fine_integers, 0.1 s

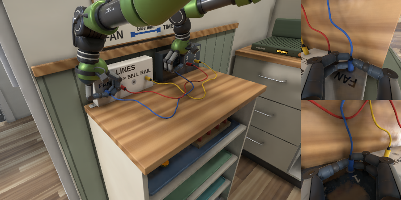R 598 -54 43, 1 41 -91, -9 91 41, 5, tips 0 -13 126, 12 9 130, -12 10 131. L 597 239 43, 5 -41 -91, 8 91 -40, 5, tips 0 12 126, 12 -10 129, -12 -11 131. Base. Camera 80 464 332, 69 -53 -50, -62 -78 -4
59824,-5406,4285,-1367,30402,6504,521,0,-1252,12594,1151,910,12977,-1152,1049,13085,59685,23883,4267,1092,30084,-6356,521,0,1151,12594,1152,-1019,12939,-1151,-1141,13102,0,0,0

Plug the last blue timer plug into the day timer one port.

59499,-5462,4243,-1361,30419,6490,0,0,-9,11832,1151,-177,12349,-1152,-250,12317,59564,23912,4346,1091,30069,-6343,0,0,-41,11846,1151,87,12316,-1152,89,12338,11,4,-1
